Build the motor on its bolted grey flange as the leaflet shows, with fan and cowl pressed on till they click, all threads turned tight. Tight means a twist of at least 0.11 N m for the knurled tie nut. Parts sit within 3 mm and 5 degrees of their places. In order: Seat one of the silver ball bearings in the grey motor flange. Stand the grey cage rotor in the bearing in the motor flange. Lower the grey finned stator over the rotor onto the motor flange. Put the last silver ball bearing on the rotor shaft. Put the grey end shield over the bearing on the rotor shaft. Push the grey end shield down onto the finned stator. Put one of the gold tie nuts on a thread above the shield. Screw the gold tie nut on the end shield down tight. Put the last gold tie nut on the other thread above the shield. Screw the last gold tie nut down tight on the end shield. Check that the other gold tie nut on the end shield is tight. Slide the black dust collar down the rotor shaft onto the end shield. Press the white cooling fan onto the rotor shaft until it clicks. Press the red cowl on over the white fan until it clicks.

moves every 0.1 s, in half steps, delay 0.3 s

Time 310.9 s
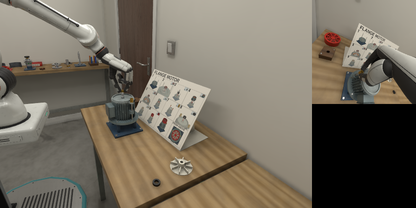C524 R457578473501600500598499518002t521549676i523583678m509563599r486558589l470557580e336469431

Rt486505500i513496500
Rt486508500i512493500
Rt493508500i506492500
Rt499511499i499491499
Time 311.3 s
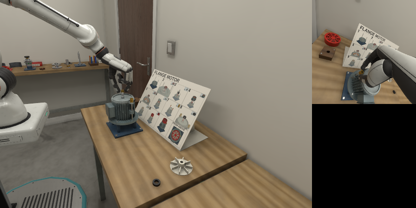C524 R457578473501600500598499518007t519546676i526587678m509563599r486558589l470557580e336469431

Rt505513497i495489497
Rt509511498i495490497
Rt509506499i496494498
Rt509505499
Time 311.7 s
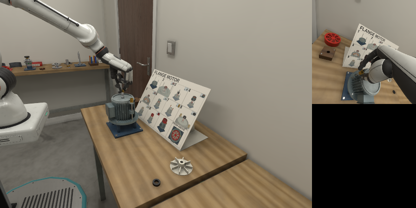C524 R457578473501600500598499518000t509555677i536576677m509563599r486558589l470557580e336469431

Rt510506498i496494497
Rt511506498i495494497
Rt512506497i494494496
Rt513507497i494493497
Rt512509497i495491497
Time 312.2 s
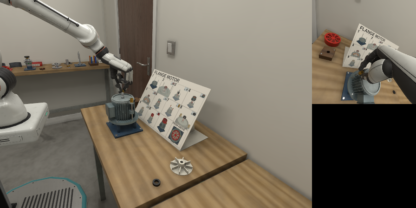C524 R457578473501600500598499518000t511555676i533577678m509563599r486558589l470557580e336469431

Rt511510497
hold
Rt505497500i498503500
Rt504495500i498505500
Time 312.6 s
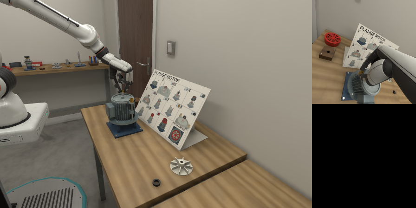C524 R457578473501600500598499518000t517551676i525581678m509563599r486558589l470557580e336469431

Rt502495500i500505500
Rt494498500i506502500
Rt487503500i512498500
Rt486507500i514494500
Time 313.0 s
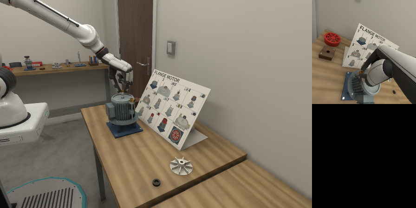C524 R457578473501600500598499518002t521549676i523583678m509563599r486558589l470557580e336469431

Rt490508499i509493499
Rt497510499i502492499
Rt503512498i496490497
Rt509511498i495489497
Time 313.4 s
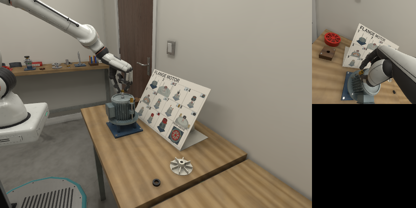C524 R457578473501600500598499518004t512548677i534583678m509563599r486558589l470557580e336469431

Rt509506499i496493498
Rt509505499i496494498
Rt509505499i495494497
Rt510505498i495494497
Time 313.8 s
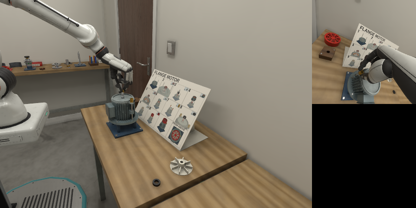C524 R457578473501600500598499518000t510557676i535576677m509563599r486558589l470557580e336469431

Rt512506498i495494497
Rt513507498i495493497
Rt514508498i495492497
Rt513509497i495491496
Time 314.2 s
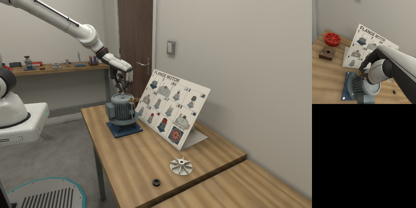C524 R457578473501600500598499518000t511555675i531578678m509563599r486558589l470557580e336469431

Rt512510497
Rt508508497i499492497
Rt507502499i500498499
Rt506495500i499505500
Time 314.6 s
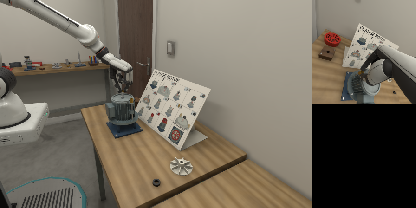C524 R457578473501600500598499518000t516552676i523581678m509563599r486558589l470557580e336469431

Rt506494500i499506500
Ri500504500
Rt500498500
Ri501501500
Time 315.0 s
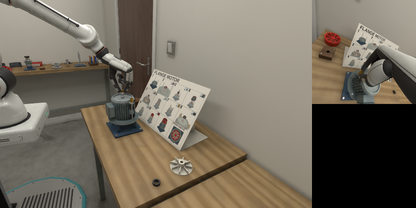C524 R457578473501600500598499518004t521548676i522584678m509563600r486558589l470557580e336469431

Ri500501500
Rm500500502r500500501
Rt499500501i499501501m499499505r500499504l500498503
Rm499499505r500498504l501498504
Rt499495501i499506500m500500503r499500503
Rt499493500i499507500m500500502r500500502l500500502
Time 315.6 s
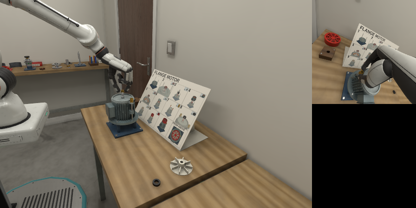C524 R457578473501600500598499518008t522545676i523587677m509563600r486558589l470557580e336469431

Rr500500501
Rt500497500l500500501
hold
hold
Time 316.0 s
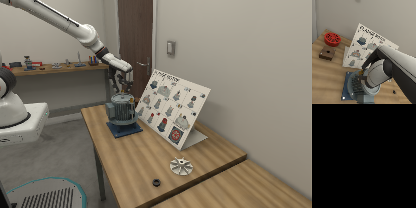C524 R457578473501600500598499518016t521540677i522593678m509562605r486557594l470556584e336469431

R499496498
R499488498
R497478499
R497468499
R497462499
R500466500
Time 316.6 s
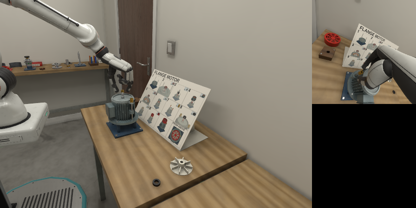C524 R457577473501600500598499518019t521538677i522594678m509562606r486557594l470555585e336469431

R500478500
R499490498
hold
hold
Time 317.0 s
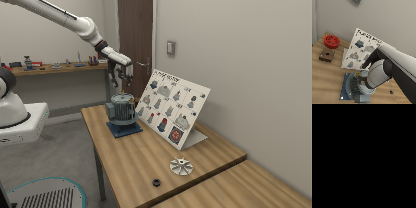C524 R457570473501600500598499518019t521538677i522594678m509562606r486557594l470555585e333469430

hold
Rt500498500i500504500m499500501
Rt500486503i501518503m498501517
Rt500467502i506537502m497516547
Rt500457500i507540500m498558566
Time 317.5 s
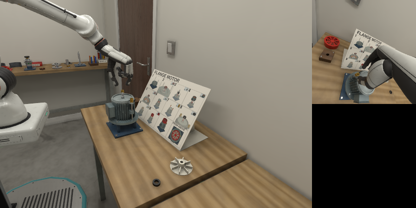C524 R457569473501600500598499518019t521538677i522594678m509562606r486557594l470555585e332469430

Rt501463497i506534496m500574551
Rt501477496i507519497m503565523
Rm503536502
Rt500496499m502516499
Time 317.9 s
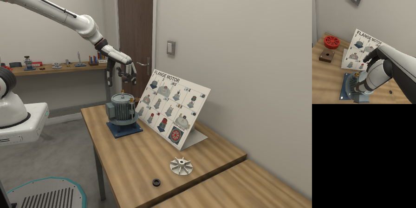C524 R457569473501600500598499518094t521500679i528635680m505596669r486557594l470555585e332469430

Rt499500500i501498500m501501499
Rt500507501i500492501m500491500
R498494501t500512501i500488500m500488500
R498492501500498500500t500512500i500487500m500488500
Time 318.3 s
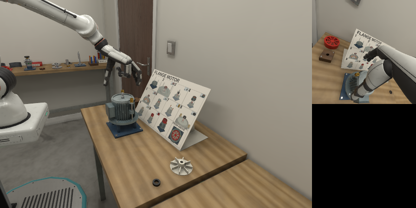C524 R457569473501600500598499518136t522485675i533648677m509647678r486557594l470555585e332469430

R499492498500496500500t500512500i500489500m500488500
R499494498499494498500t500512500i500488500m500488500
R500494500499490498500t500514500i500487500m500488500
R498496501498488501500t500513500i500488500m500488500
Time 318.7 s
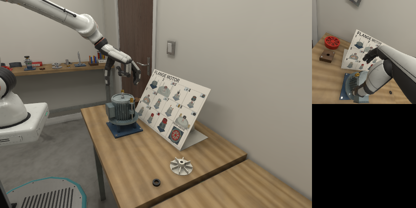C524 R457568473501600500598499519114t522498676i533633678m509634678r486557594l470555585e332469430

R497498499498486501500t500512500i500488500m500488500
R497498499497482499500t500511500i500488500m500488500
R497500499497480499500t500510500i500488500m500488500
R498502501497480499500t500509500i500488500m500488500
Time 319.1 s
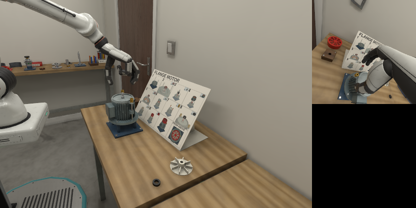C524 R457567473501600499596499526083t522514676i533618678m509618678r486557594l470555585e332469430

R498502501497478499500t500509500i500488500m500488500
R497500499497476499500t500509500i500488500m500488500
R499502498497478499500t500510500i500489500m500488500
R499502498497480499500t500510500i500495500m500495500
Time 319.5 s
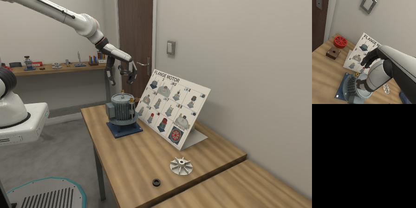C524 R456567473502600497591499541055t522526677i533602678m509603678r486557594l470555585e332469430

R498502501497482499500t500510500i500496500m500496500
R497502499499482498500t500502499i500497499m500498499r500500499
R497502499499484498500t500508497i499493498m500493498r500500497l501501497
R497500499500486500500t499503500i501500500m500499500r499500500l501500500
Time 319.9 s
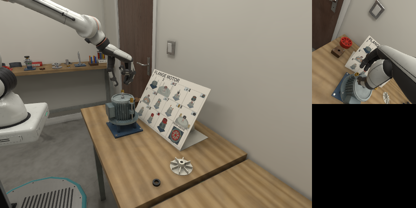C524 R456568473504600495583499555031t522538677i533590678m509591678r486557594l470555585e334469430

R498500501498488501500t500506500i500499500m500499500r500500499l500500499
R499502498497490499500t501512497i499496499m500496498r500501497l500500498
R497506499500492500500t500499501i500502501m500502501r500500501l500500501
R497508499500494500500
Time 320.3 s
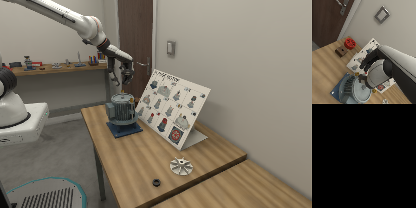C524 R456568473506600494576499565021t521545675i534587677m509587677r486557593l470556584e335469431

R499512498m500504502
R497512499
R498510501
R498506501
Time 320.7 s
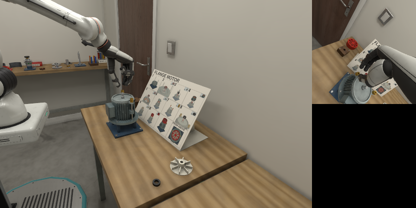C524 R456570473506600494572500569020t522547676i533588678m509588678r486557593l470556584e336469431

R499506498
hold
hold
R498500501
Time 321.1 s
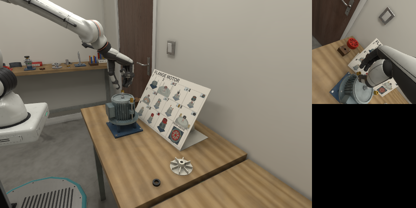C524 R456572473506600494572500569023t521544677i534589678m509589678r486557594l470556585e337469431

R500508500
R501516497
R501520497
R501518497
R499514498
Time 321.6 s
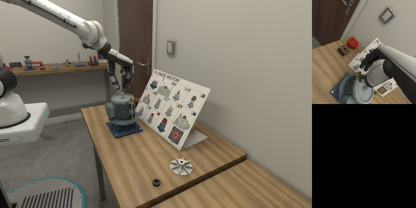C524 R456573473507600494572500569023t521544677i534589678m509589678r486557594l470556585e338469431

R499510498
R499506498
hold
hold
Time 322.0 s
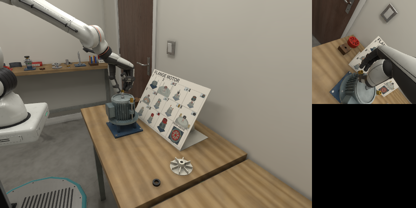C524 R456577473506600494572500569023t521544677i534589678m509589678r486557594l470556585e340470431

Rt500505500i500494500m500495500
hold
Rt500505500i500493500m500495500
Rt500505500i500493500m500495500
Rt500505500i500494500m500495500
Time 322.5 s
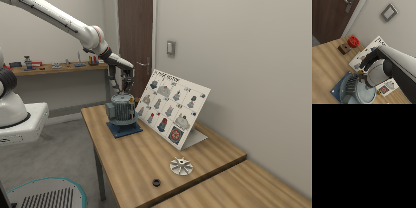C524 R456578473506600493572500569022t521545677i534588679m509588678r486557594l470556585e340470432

Rt500506500i500498499m500495500
Rt500506500m500495500
Rt500501499m500495500
Rt500507498i499494499m500498499
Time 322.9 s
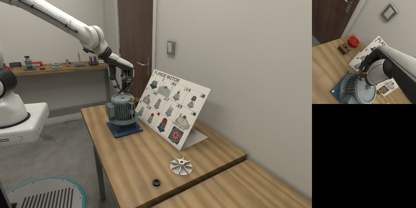C524 R456578473506600493572500569009t522550677i534581679m509581678r486557594l470556585e340470432

Rt501517494i498489497m499494496r500501496l501500497
Rt502527490i497485495m499490493r500500496l501501496
Rt503529489i496485494m499488494r500500496
Rr500500496l501501496
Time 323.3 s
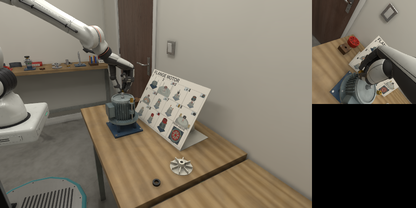C524 R457578473506600493572500569006t522551677i534580678m509577679r486557594l470556585e340470432

Rr500500496
Rm500490495r500501496l501501497
Rr500501496l500501497
hold
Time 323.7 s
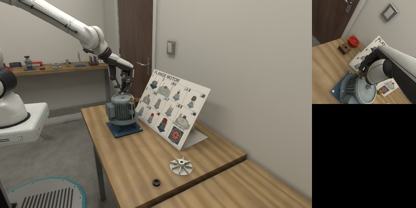C524 R456578473506600494572500569002t521553676i534579678m508576677r486557589l470557580e340470431

Rr500501496l500501497
hold
R500504500500508500500r499501497l500501497
R500504500500518500500
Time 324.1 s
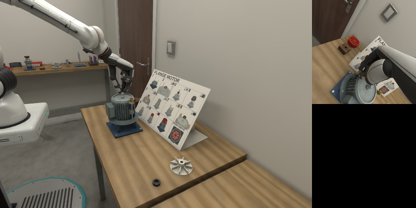C524 R456578473506600494572500569002t521553676i534579678m509576677r486558584l470558576e340470431

R500504500500526500500r499502498
R500504500500528500500
R501502502500528500500
R500502500500528500500
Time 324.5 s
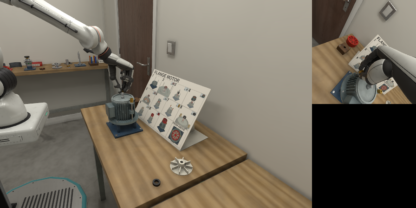C524 R456578473506600493575500566002t521553676i534579678m509576677r486559581l469559573e339470431

R500502500500530500500
R501502502500530500500
R501502502500528500500t507527490r500501499
R500502500499528498500
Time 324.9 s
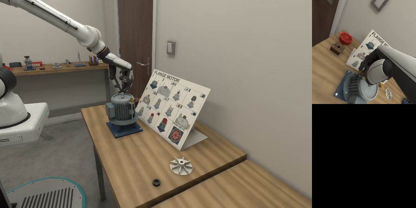C524 R456578473504600493587500549002t519553676i534578678m509576677r485560580l469559572e337469431

R500502500497528499500t509528490
R500502500498528501500
R501502502500530500500
R501502502500530500500
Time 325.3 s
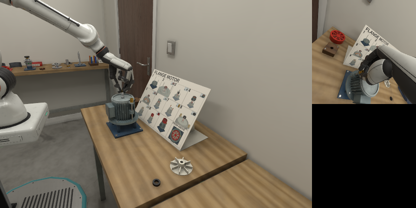C524 R456578473502600493596500527002t518554676i534577678m509577677r486561579l469559572e336469431

R502502499500528500500t510528490m498488494
R502502499500528500500
R503502501498526501500
R502502499498518501500t511527489
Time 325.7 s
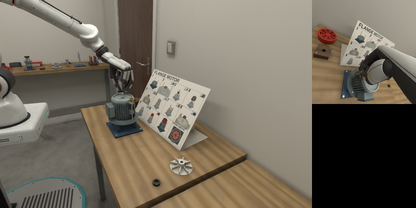C524 R456578473501600492600500506002t518554676i534577678m509577678r486561579l469559572e338469432

R502502499500510500500
R502502499500506500500
R502502499500504500500
hold
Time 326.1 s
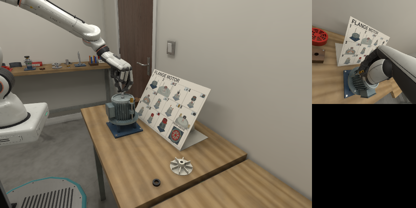C524 R456578473499600492599500489001t518554676i534577678m507576677r486561579l469559572e340470434

Rt512527490i497487495
hold
hold
R500500500
Rt513528490
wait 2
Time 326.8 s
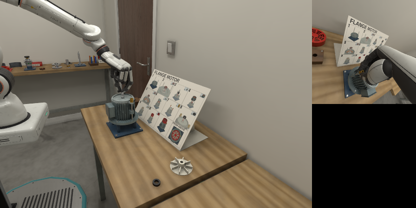C524 R456578473499600492599500486001t518554676i534577678m507576677r486561579l469559572e340470434

R502500499t508516495i497491497m500494497
Rt501503499i499498499m500499499
Rt500499500i500501500m500501500
Rt500499500i500501500m500502500
Rt501499500i500502500m500502500
Rt501498500i500503500m500503500
Rt502493500i500509500m500508501r500498503l501498503
Rt503492500i500510500m501511501r500498505l500499505
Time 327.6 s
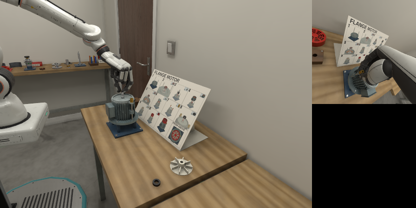C524 R456578473499600492599500486004t517552676i535579678m507577677r486561579l469559572e340470434

Rt503495500i499506500m502511501r501496507l501496505
Rm502508501r501498508l500498506
Rt501501500m502505501r500499506l500500505
Ri500499500r499501505l501500504
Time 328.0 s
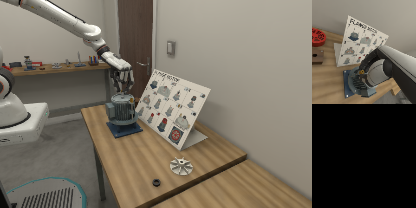C524 R456578473499600492599500486018t519546676i534587678m507584677r486559582l469558575e340470434

R499500498500494500500r499500503
R499496498500482500500m500501501r500500503l501500502
R499496498500472500500l500500502
R499496498500466500500m500499501
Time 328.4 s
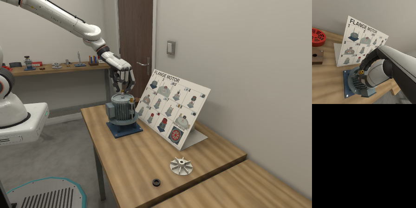C524 R456578473499600492599500486023t521545676i534588678m510591678r486557590l469556582e340470434

R499498498500466500500m499497500r500500501
R499498498500466500500m499496499
R499498496502466499500
R499496496502466499500
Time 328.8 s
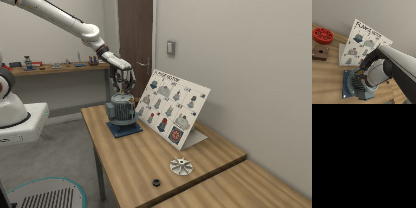C524 R456578473500600491600500504023t521545676i534588678m510592679r486557593l469556584e338469432

R499498496502468499500
R499498498502468499500
R499500498500468500500
R499500498500468500500
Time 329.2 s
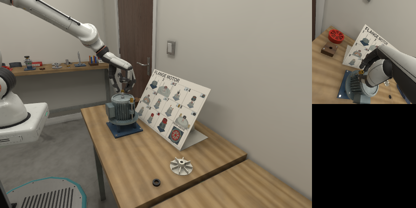C524 R456578473502600491595500530021t521545676i534588678m509588678r486557594l469556584e336469431

R497502499502466499500
R499502496502466499500
R499502498500470500500
R499504498501482502500
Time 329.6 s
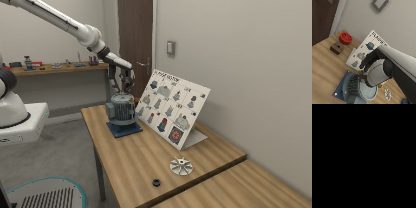C524 R457578473505600492585500552021t521545676i534588678m509588678r486557594l469556584e337469431

hold
R499504498
hold
Rt499503500i500496500m500497500
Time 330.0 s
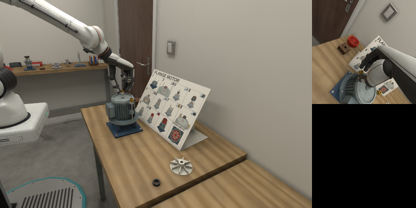C524 R457578473506600493573500569021t522545676i534588678m509588678r486557594l469556584e340470432

Rt499504500i500495500m500495500
Ri500495500
Rt499504500i500495500m500495500
Rt499504500i500495500m500495500
Rt500505500i500494500m500495500
